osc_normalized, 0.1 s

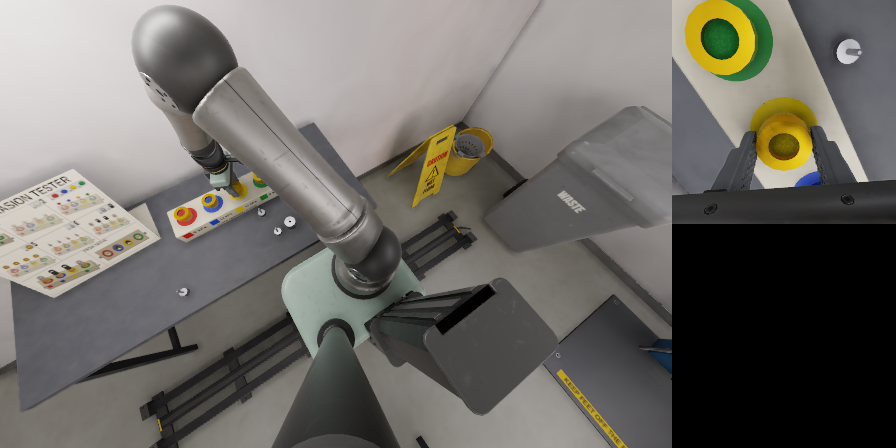R 506 200 85, 0 0 -100, -92 39 0, 47. Base. Camera -19 120 754, 31 -20 -93, -53 -85 0

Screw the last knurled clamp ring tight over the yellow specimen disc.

[0.000, 0.000, 0.000, 0.002, 0.000, -0.211, 0.36, 0.000, 0.000, 0.000]
